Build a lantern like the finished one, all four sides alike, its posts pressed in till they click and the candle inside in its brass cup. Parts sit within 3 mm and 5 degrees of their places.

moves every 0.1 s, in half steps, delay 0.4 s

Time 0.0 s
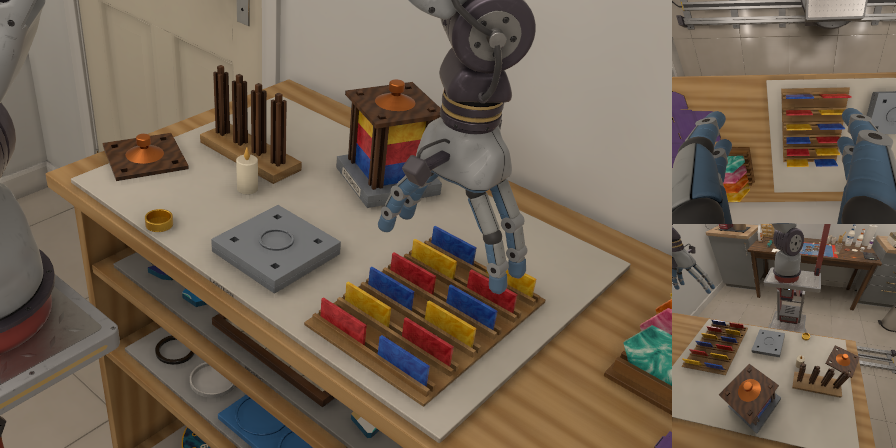C535 R537623428500600500426500567126t518426647i518574647m482574647r482426647e459506424

hold
R490504510t500504500i500496500m500496500r500504500
R473512523t500507500i500493500m500493500r500507500
R452520541t500510500i500491500m500491500r500509500
R434528558t500510500i500490500m500490500r500510500
R423534570t500508500i500490500m500490500r500510500
R419536572t500506500i500490500m500490500r500510500
R417534571t500505500i500489500m500489500r500511500
R418536571t500506500i500489500m500489500r500511500
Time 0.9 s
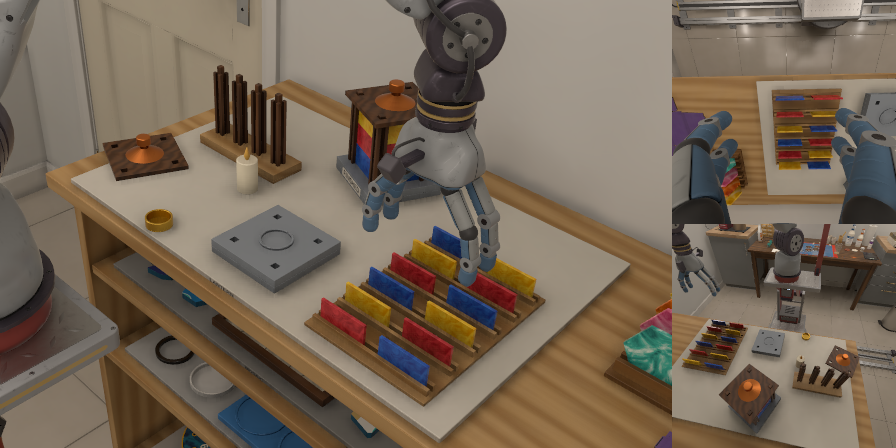C535 R529626435501600500426501568113t518436647i518565647m482565647r482435647e457505425

R419536572t500507500i500489500m500489500r500511500
R419534572t500508500i500489500m500489500r500511500
R419534569t500508500i500489500m500489500r500511500
R420536570t500508500i500496500m500496500r500504500
R420536570t500508500i500495500m500495500r500505500
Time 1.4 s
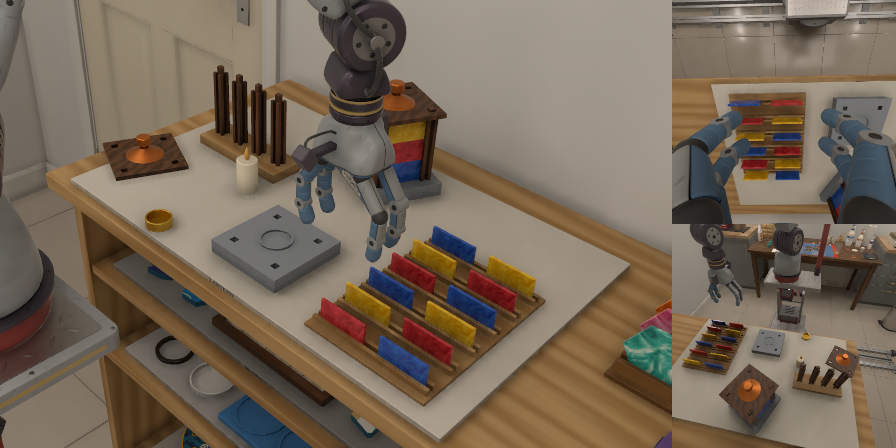C535 R508636454501600500426501568085t518447647i518548647m482548647r482452647e450502434

R419536572t500508500
R418536571t500504500
R420536570
R420536570t500506499i500491498m500491498r500509498
R420538570t500502500i500500499m500500499r500500499
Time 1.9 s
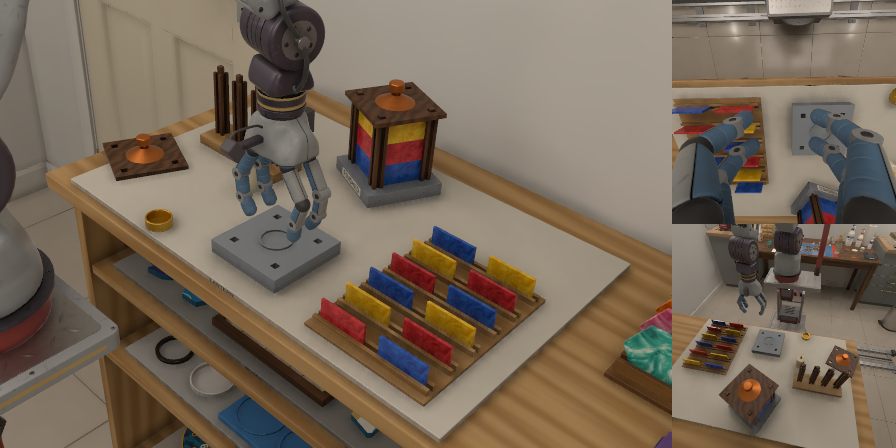C535 R484647475501600500426501568059t518461647i518536647m482536647r482464647e444503448

R420538570t500501500i500502500m500502500r500498500
R420540570
R420542570
R423542570
R428542566502502501500
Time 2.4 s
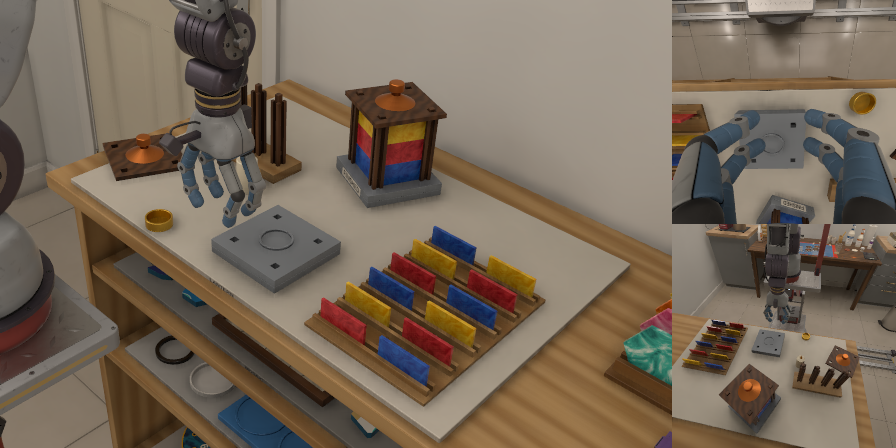C535 R464656493501600500426501567051t518465647i518532646m482532646r482468646e441506461

R434544558
R449542545
R467534528
R485520514
R495508504
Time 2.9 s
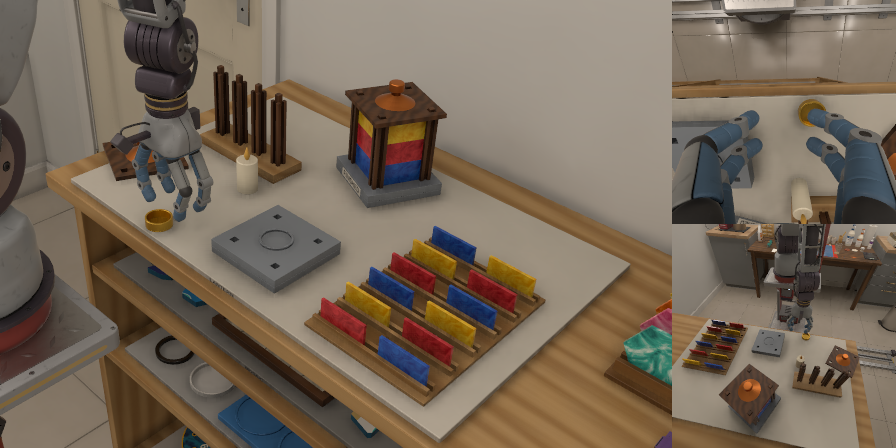C535 R444667511501600500427501568054t518465647i518535647m482535647r482465647e432514480

R500502500
hold
Rt500501500
R499508502t500504500i500496500m500496500r500504500
R499520504t500505500i500495500m500495500r500505500
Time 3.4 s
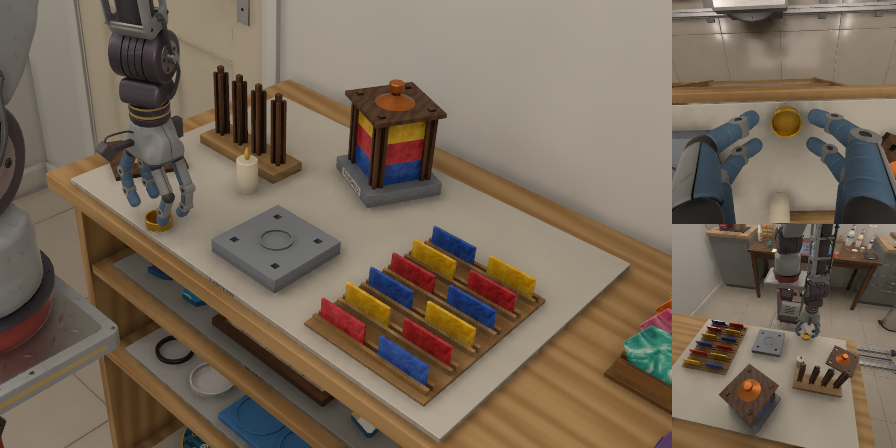C535 R437673516500600500427500568054t518465647i518535647m482535647r482465647e429520489

R499528504t500505500i500495500m500495500r500505500
R499528502t500506500i500495500m500495500r500505500
R499518502t500506500i500495500m500495500r500505500
R500508500t500506500i500495500m500495500r500505500
Rt500506500i500495500m500495500r500505500
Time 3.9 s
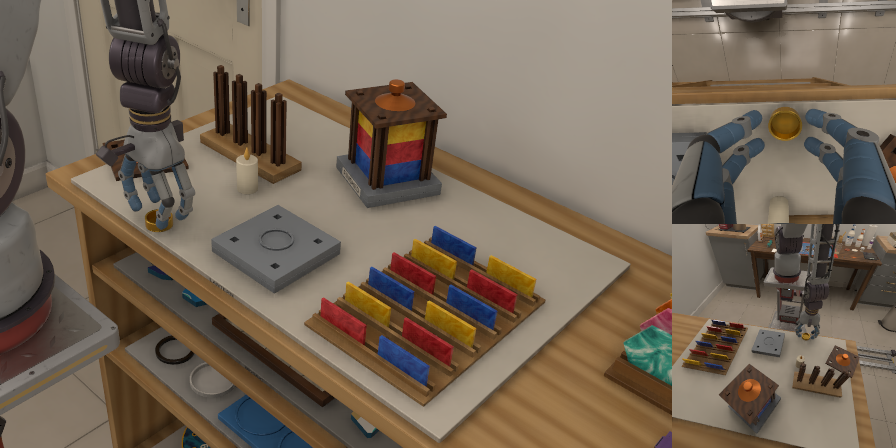C535 R437676517500600500427500568046t518469647i518531647m482531647r482469647e429522491

Rt500506500i500495500m500495500r500505500
Rt500506500i500495500m500495500r500505500
Rt500501500i500495500m500499500r500505500
Ri500500499r500505500
Rt500505499i500496499m500495499r500503499
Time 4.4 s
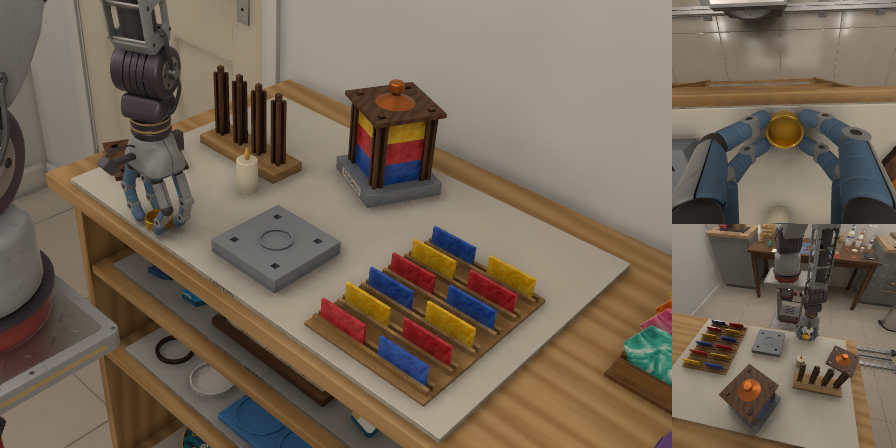C535 R437679517500600500427500568030t518478647i518524647m482524647r482476647e430525494

Rt500510497i500490497m500488497r500508497
Rt500511496i500486496m500485495r500511496
hold
R506488499m500487496
R516470495m500488496
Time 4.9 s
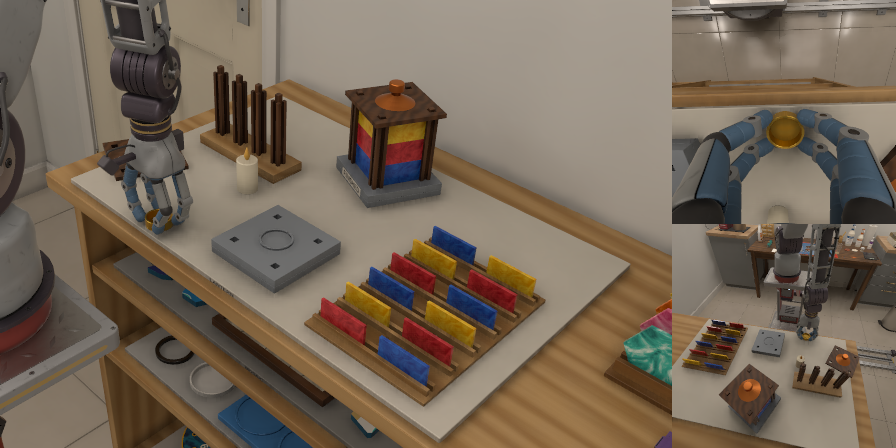C535 R437679517500600500427500568025t519481647i518522647m482523647r482480647e430525494

R544460485
R575462476
R597470467
R605478463
R607486463
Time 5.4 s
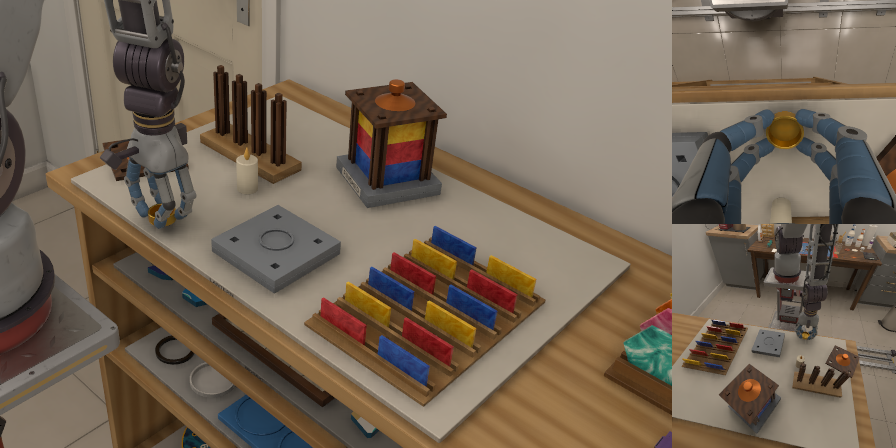C535 R440675516500600500427500568023t519482647i518521646m482522646r482481646e430523492

R607488463
R601492465i500487496m500487496r500512496
R594496468t499510496i500485495m500485495r500513495
R572506476t499512495i500484494m500484494r500515494
R542514484t499508497i500488496m500488496r500510496
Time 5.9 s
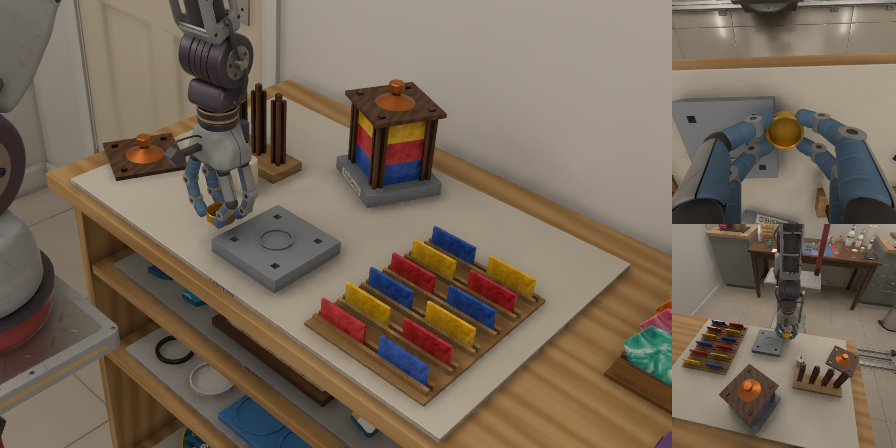C535 R466669507500600501427499568023t519482647i518521646m482522646r482481646e445518479

R518514493t499509497i500487496m500487496r500511497
R507506498t499508497i500488496m500488496r500510497
hold
hold
R499504502
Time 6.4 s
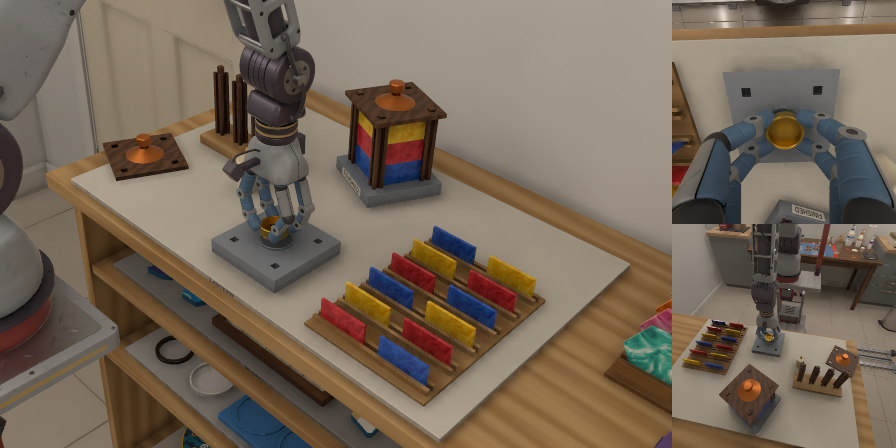C535 R485670500500600500427500568022t519482646i518521646m482521646r482481646e457521472

R499510504
R499514504
R499512502
R500506500
hold
hold
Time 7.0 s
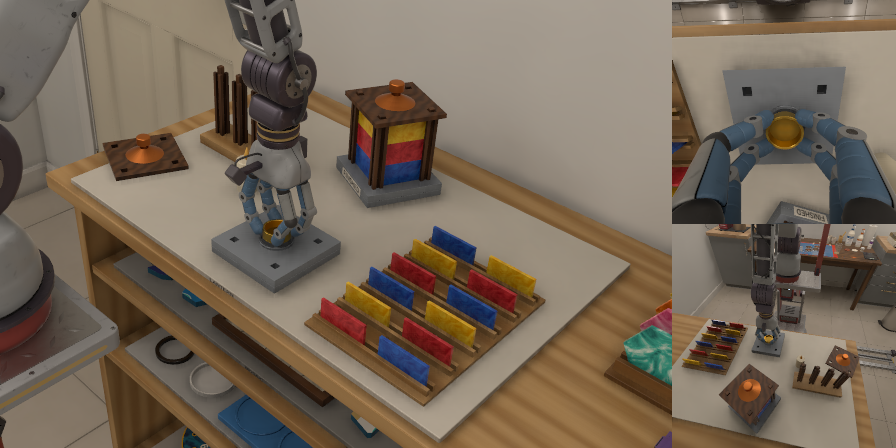C535 R485671501500600500427500568023t519482647i518521646m482521646r482481646e459522473

Rt500505499i500494499m500494499r500505499
R500500500t500499500i500499500m500499500r500501500
Ri500501500m500501500r500499500
R500500500
Rt500500499i500501500m500501500r500499500
Rt500499500i500501500m500501500
Rt500495500i500505500m500505500r500495500
Rt500489500i500510500m500510500r500490500
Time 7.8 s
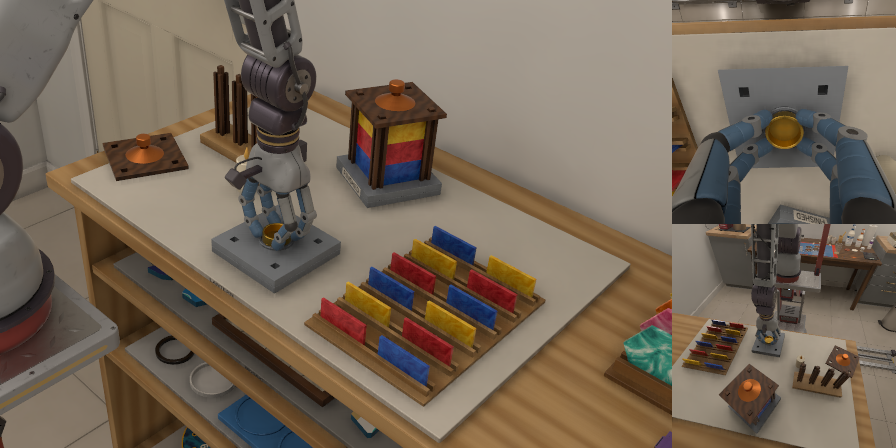C535 R485673501500600500427500568026t519480647i518522647m482523647r482479647e459523474

Ri500510500m500508500
Rt500496500i500504500m500503500r500496500
R500496500t500502500i500498500m500497500r500501500
R502480501t500504499i500494499m500494499r500506499
R501462506500504500500t500501500i500499500m500499500r500501500
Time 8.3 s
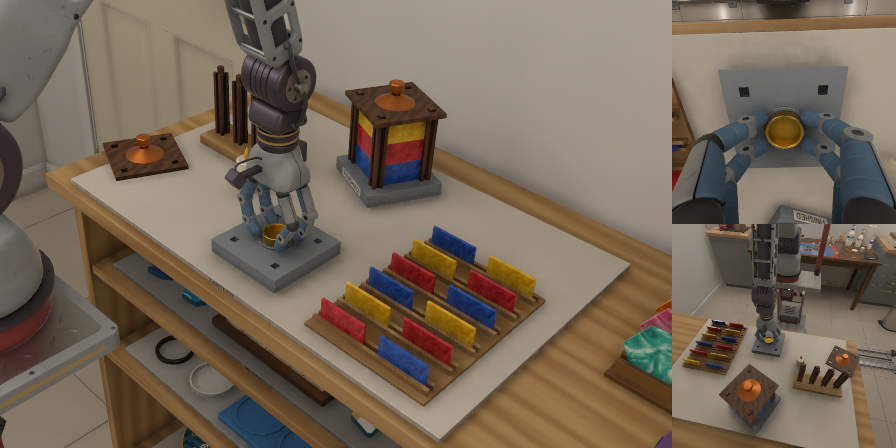C535 R485673501500600500427500568041t519472647i518529647m482530647r482472647e459523474

R500454517499516502500t500502500i500498500m500498500r500502500
R500458530499528502500t500500501i500500501m500500501r500499500
R500464537500534500500m500499500
R499468542500538500500t500499500
R499470544500538500500
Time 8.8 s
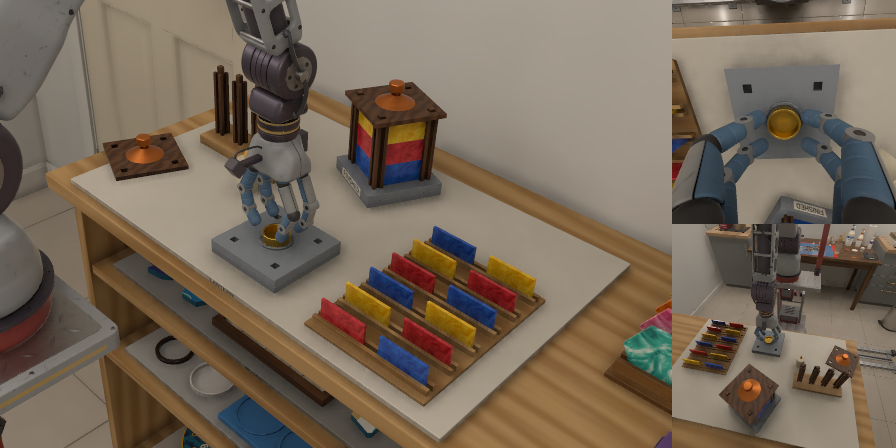C535 R485667502500600500429500570040t519472646i518528646m482528646r482473646e457520472

R501472546500538500500m500501500
R499474544500536500500i500500499m500501500
R499476544500536500500
R501476546500536500500
R500476547500538500500
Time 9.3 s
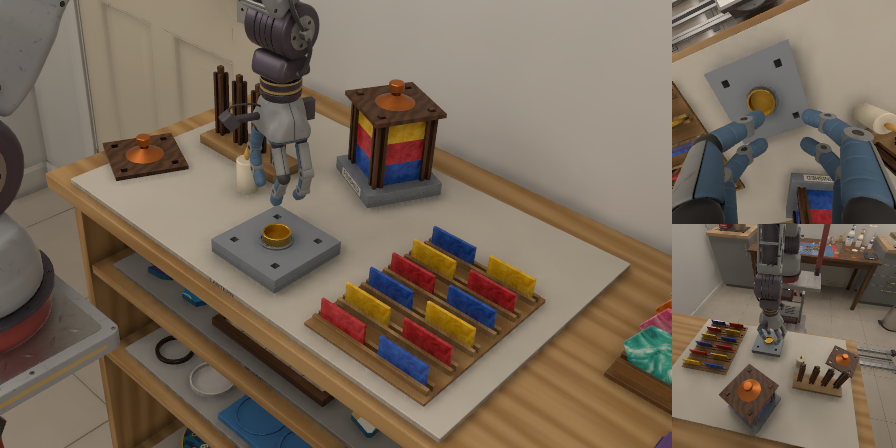C535 R485658512500600500455500589040t519472647i518528647m482527647r482472646e452517472

R500476547500538500500
R500476547500536500500
R501478546500536500500
R500478547500538500500
R500478547500538500500
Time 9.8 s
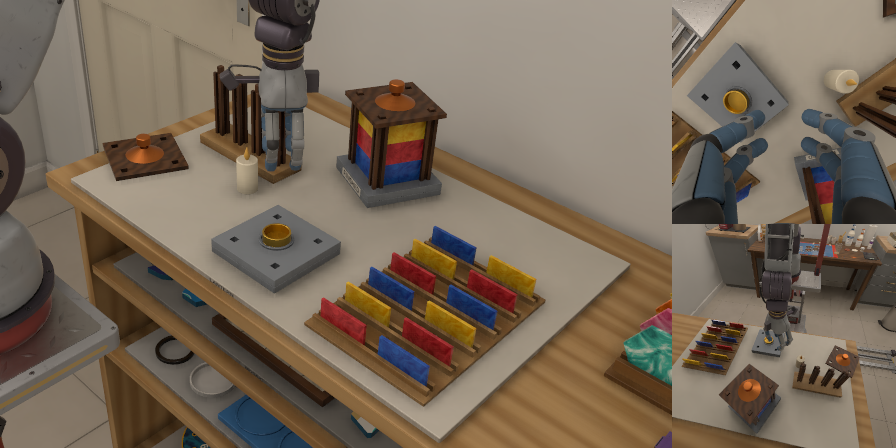C535 R485651524500600500488500599040t519472647i518528646m482528647r482472646e448517475

R500480547500536500500
R500480547500536500500
R499480549500536500500
R500482550501538498500
R500484550501538498500
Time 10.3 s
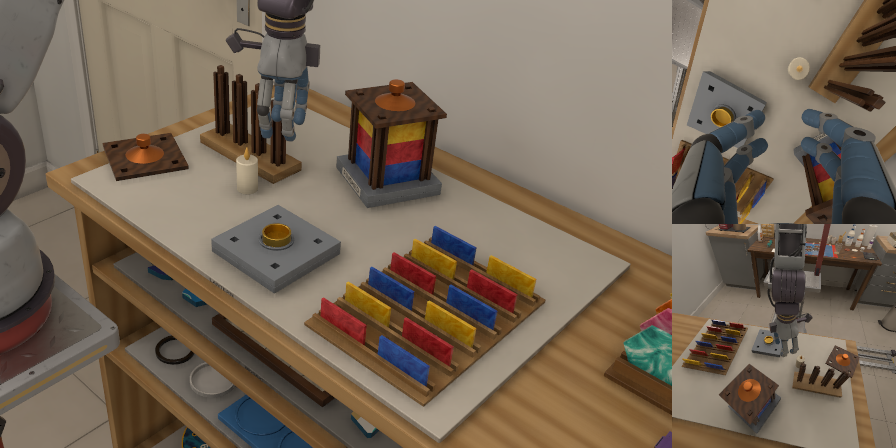C535 R485644538500600499526501597040t519472647i518528646m482528647r482472646e446519480

R500486550502536501500
R501492548502534501500
R500502540500526500500
R500512527500516500500
R499510514
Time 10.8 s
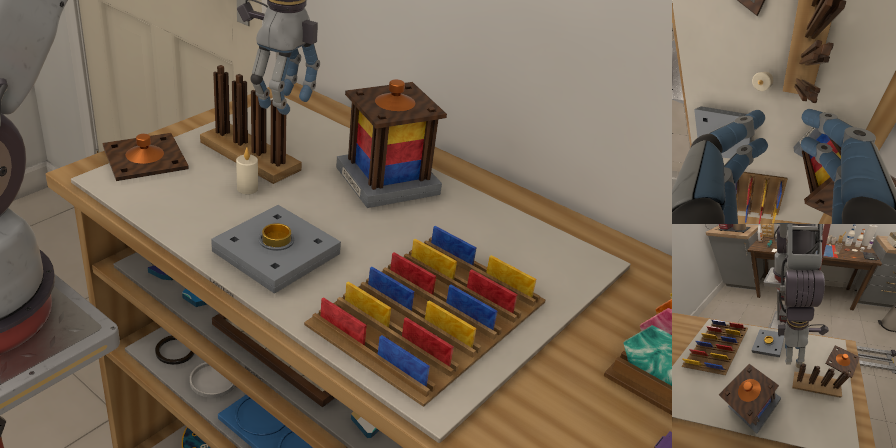C535 R485640550500600500555500584040t519472647i518528646m482528647r482472646e445522484

hold
R500500500
hold
R502502501t500502500i500499500m500498500r500501500
R500516503t500505500i500496500m500495500r500504500
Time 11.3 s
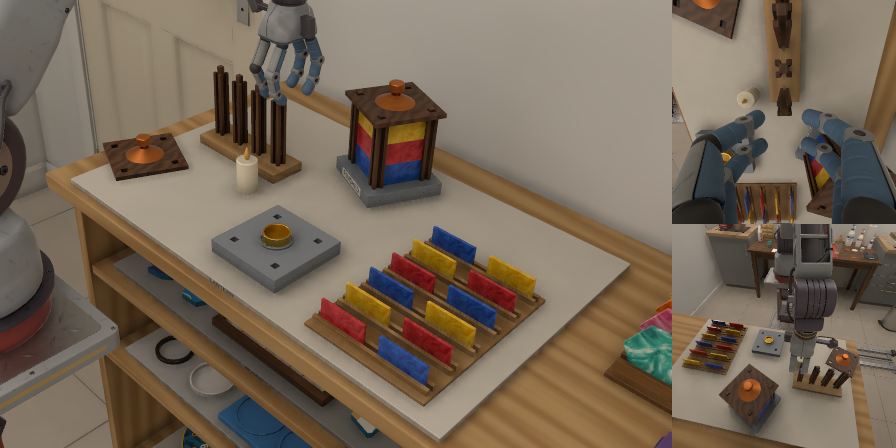C535 R485641558500600500568500573040t519472647i518528646m482528647r482472646e446527489

R500536503m500495500
R500558503t500505500i500496500m500495500r500504500
R500572500t500505500i500496500m500495500r500504500
R500574500t500505500i500496500m500495500r500504500
R500566500t500505500i500496500m500495500r500504500
R500550500t500505500i500496500m500495500r500504500
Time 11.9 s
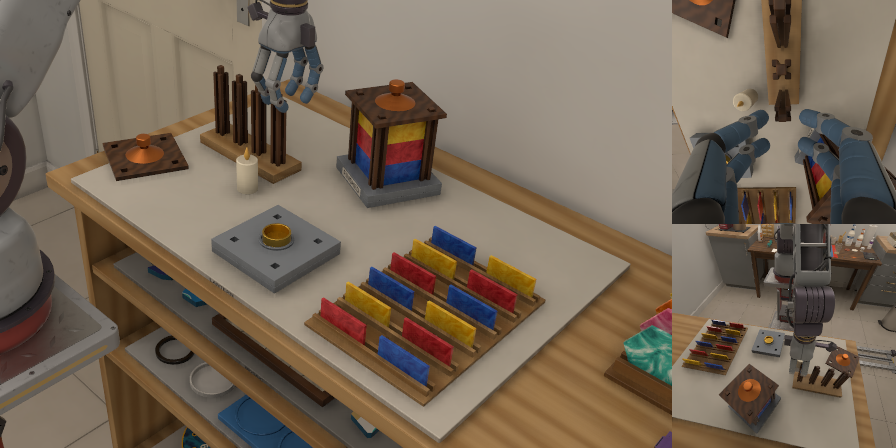C535 R485646559500600500568500574032t519476647i518525646m482524647r482475646e447529491

R498532499t500505500i500496500m500495500r500504500
R498516499t500505500i500496500m500495500r500504500
Rt499500500i500501500m500495500r500504500
Ri500501500m500495500r500504500
Rm500495500r500504500
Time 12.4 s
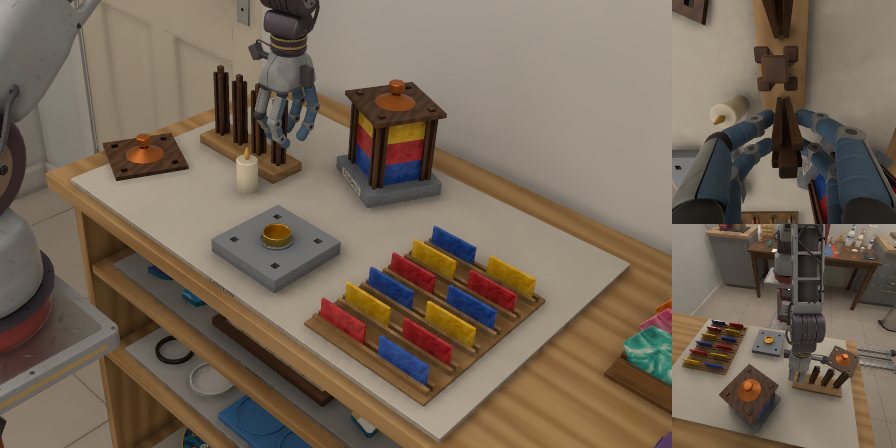C535 R485663559500600500568500574018t519484647i518519646m482516647r482481646e450538496

Rm500495500r500504500
Rm500495500r500504500
Rm500496500r500504500
Rr500504500
Rr500504500
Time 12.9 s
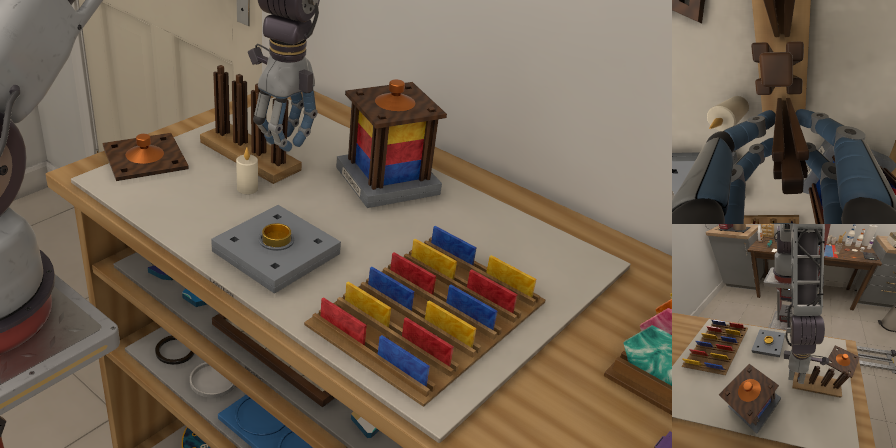C535 R485664559500600500568500574018t518485647i518519647m482509647r482487646e450539497

Rr500505500
Rt501503499i500496499m500495498r500503499
Rt501509497i500488496m500487494r500510495
Rt500513495i500481493m500480490r500517491
Rt500514494i500480492m500479489r500519490
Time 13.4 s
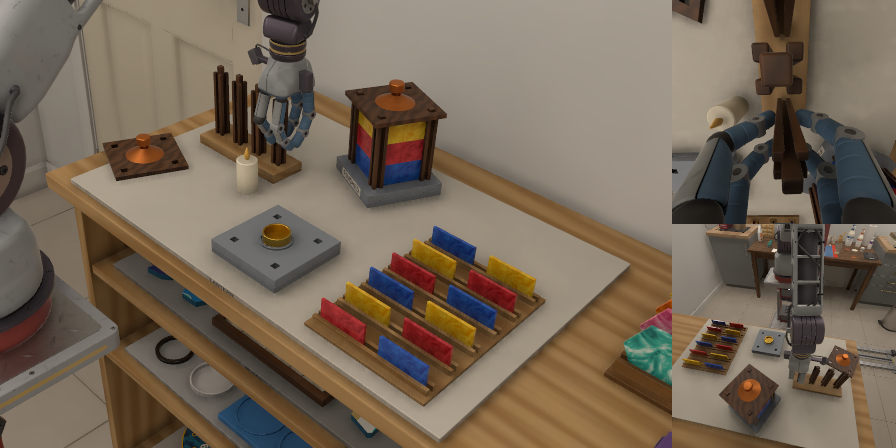C535 R485664559500600500568500574018t518485647i518519647m482506647r482492647e450539497

Rr500519490
Rm500480489
R502496501
R502482501
R502466494
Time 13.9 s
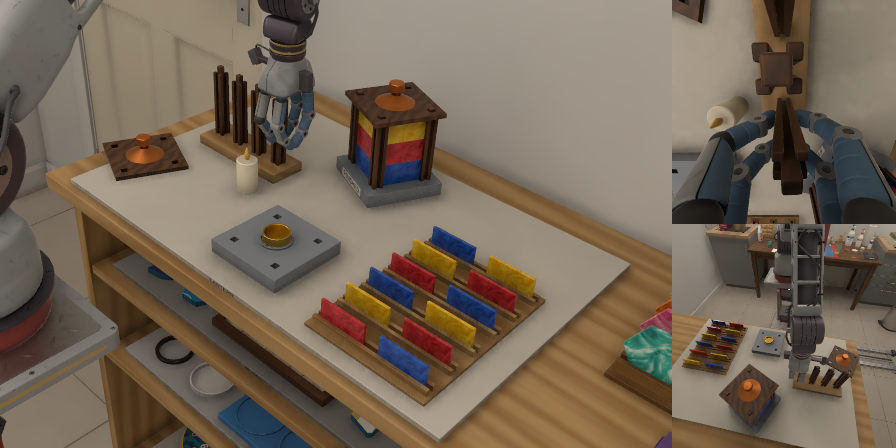C535 R485664559500600500568500574013t519487646i518517646m482503646r482493646e450539497

R501456468
R504458438
R504466414
R505478399
R506486392
R507490390
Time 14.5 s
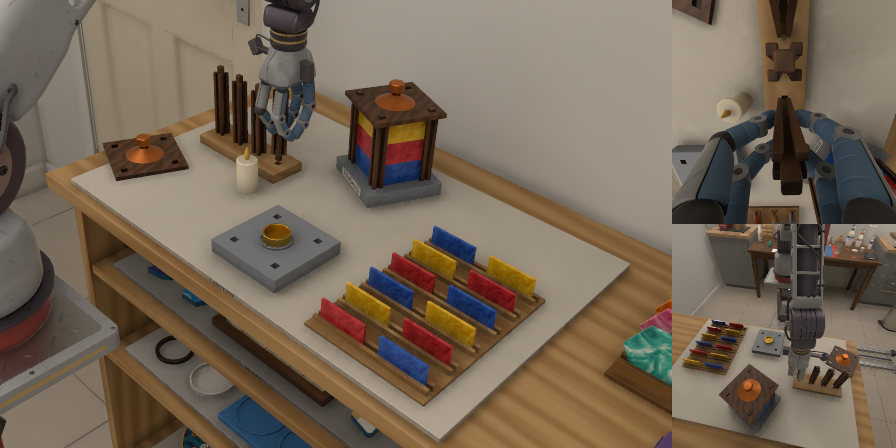C535 R486658556500600500568500574013t519487646i518517646m482503646r482493646e449534494

R507494390
R504496391
R506496392
R506498392
R507502390
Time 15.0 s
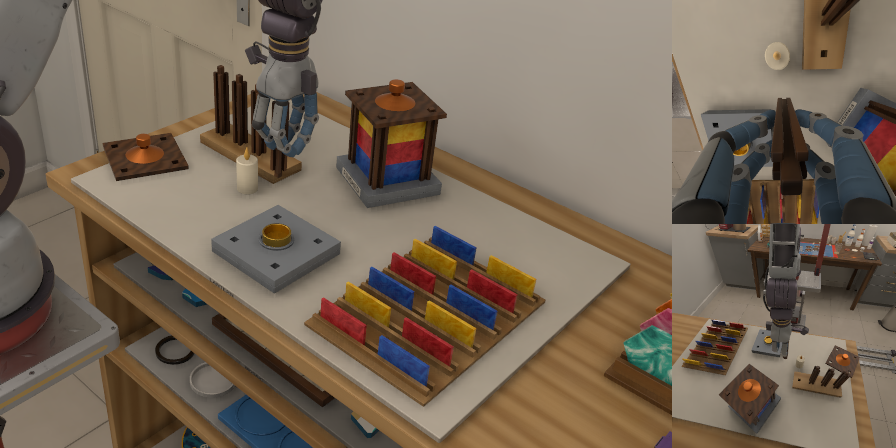C535 R487652530500600501568500574013t519487646i518517646m482503646r482493646e449520478

R506506392
R506512402
R504518418
R502526447
R501526476
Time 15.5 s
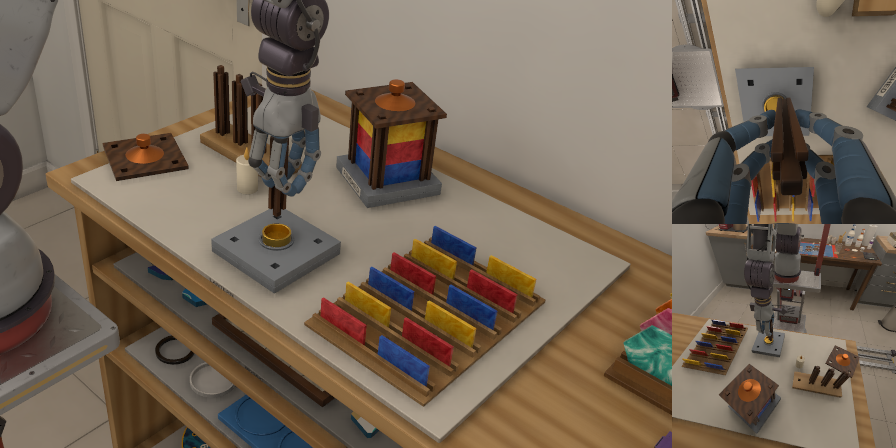C535 R489652500500600501568500574013t519487646i518517646m482503646r482493646e450511463

R500518493
hold
Ri501481492
Ri501481492
R500500500i501481492
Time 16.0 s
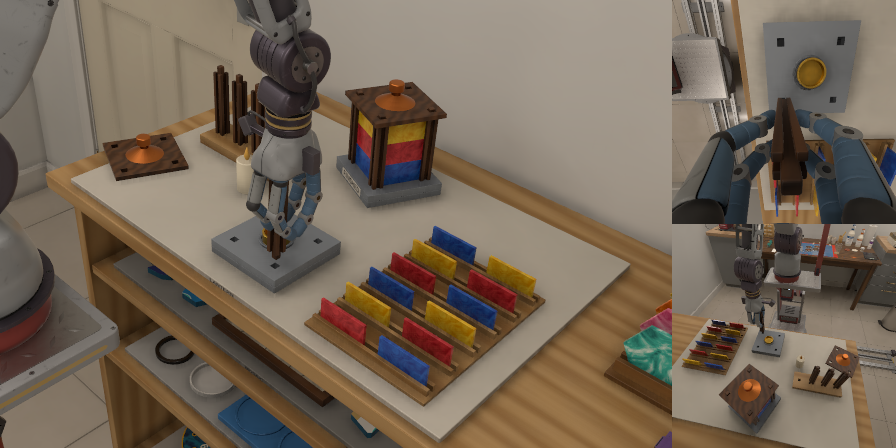C535 R490657482500600500568500574013t519487646i518517646m482503646r482493646e455511456

R500504500i501481492
R500508500i502481492
R500510500i502481492
R500510500i502481492
R500510500i502481492
R500510500i502481492
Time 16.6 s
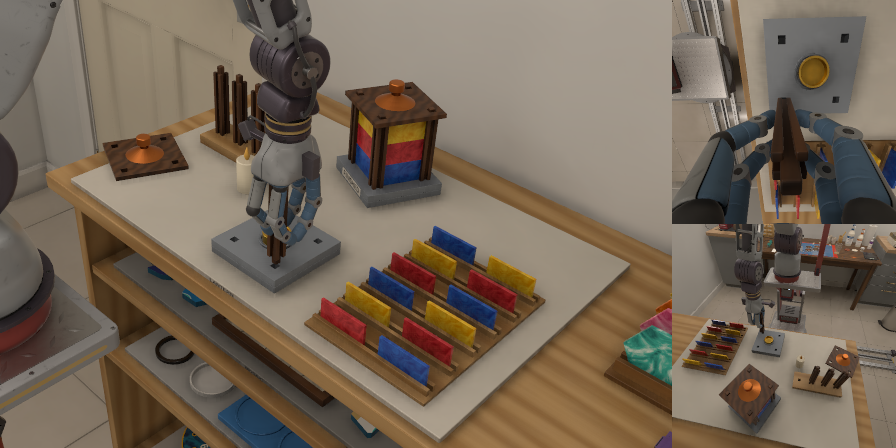C535 R489659482500600500568500574013t519487646i518517646m482503646r482493646e456511457

Ri502481492
Ri502481492
R500500500i502481492
Ri502481492
R500502500i502481492
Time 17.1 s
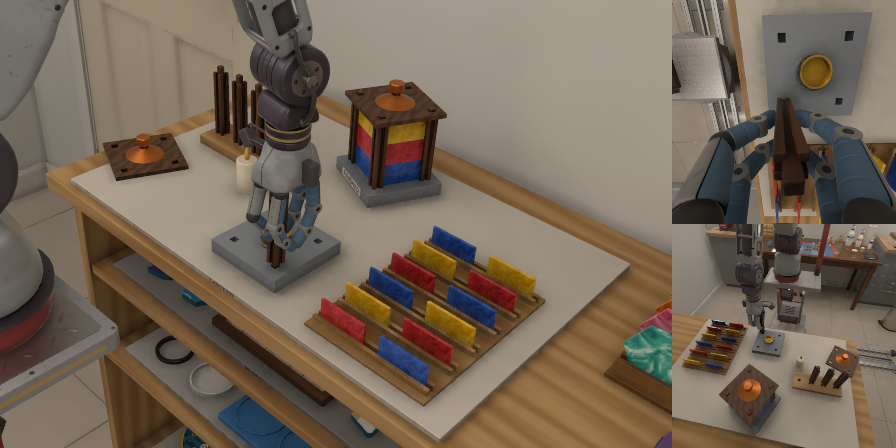C535 R489661482500600500568500574013t519487646i518517646m482503646r482493646e457513458

R500510500i502481492
R498518499i502481492
R498522499i502481492
R500526497i502482493
R501532498t499514494i502483494
R500534500i502484494
R500532500i502484494
